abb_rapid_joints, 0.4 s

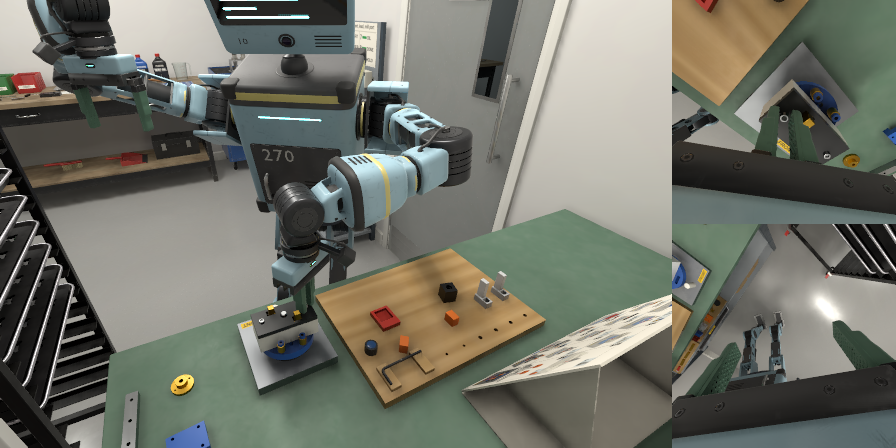R joints 138 47 -84 98 117 -115 58, 410 -257 410, 0 0 -100, 0 -100 0, 110. L joints 110 27 -99 85 -86 83 -54, 534 140 116, 0 0 -100, 94 -35 0, 14. Torso joints 481. Base. Camera 1008 296 603, -83 -16 -53, -19 98 0
T_ROB_R: MoveAbsJ [137.7,47.0,-83.8,97.8,117.4,-114.8,58.2], vmax, fine, tool0;
T_ROB_R: g_MoveTo 110.0;
T_ROB_L: MoveAbsJ [110.0,27.3,-99.1,84.6,-85.6,83.2,-53.8], vmax, fine, tool0;
T_ROB_L: g_MoveTo 13.5;
Set_torso [481.0];
Set_base [0.0,0.0,0.0];

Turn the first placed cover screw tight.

T_ROB_R: MoveAbsJ [138.2,47.0,-83.6,97.8,117.6,-115.1,58.3], vmax, fine, tool0;
T_ROB_L: MoveAbsJ [111.6,27.4,-100.8,85.0,-84.4,82.0,-2.7], vmax, fine, tool0;
Set_torso [479.4];
